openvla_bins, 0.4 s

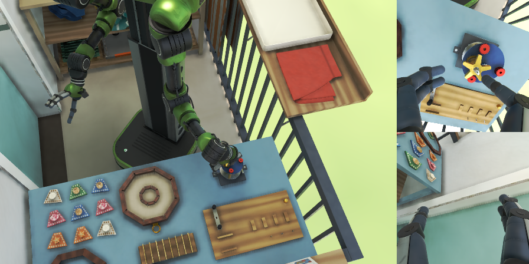R -601 -85 1644, -45 85 -28, -27 -43 -86, 126, tips 0 -75 146, 12 74 147, -12 74 147. L 115 147 1643, -3 45 89, 89 -39 23, 64, tips 0 42 139, 12 -39 140, -12 -39 140. Base. Camera 1674, 3 -45 -89

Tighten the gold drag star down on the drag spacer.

128 128 128 128 128 128 255 128 128 128 128 128 128 128 128 128 128 127 128 128 129 129 116 128 126 126 128 130 125 128 130 126 128 128 128
